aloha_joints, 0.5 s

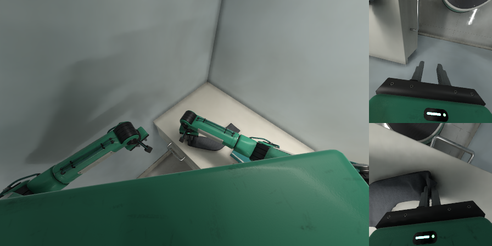R joints 27 19 -57 88 32 -93 74, 491 -100 820, -3 -7 -100, 39 92 -8, 6. L joints 25 41 -57 121 30 -90 98, 449 173 941, 26 -1 -97, -56 81 -16, 34. Torso joints 833. Base. Camera 124 -8 1609, 52 -8 -85, -14 -99 0
[0.434, 0.708, -1.001, 2.116, 0.518, -1.565, 1.708, 0.31, 0.474, 0.338, -0.994, 1.533, 0.553, -1.616, 1.294, 0.06, 0.833, 0.000, 0.000, 0.000]

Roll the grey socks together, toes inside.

[0.432, 0.708, -1.002, 2.114, 0.516, -1.563, 1.708, 0.31, 0.234, 0.590, -0.779, 1.758, 0.792, -1.095, 1.094, 0.06, 0.834, 0.000, 0.000, 0.000]
